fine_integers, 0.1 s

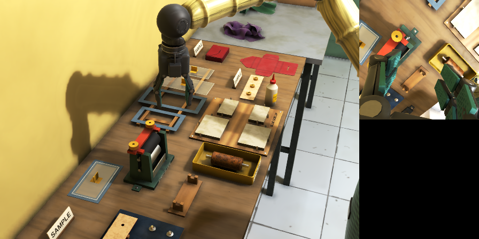R 723 -58 241, 1 0 -100, -89 -45 -1, 70. Camera 311 946 931, 30 -76 -58, -93 -36 0
72254,-5839,24132,-26725,16404,-113,7046

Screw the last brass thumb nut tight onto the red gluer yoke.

71513,-5852,24809,-26759,16423,-19,7045
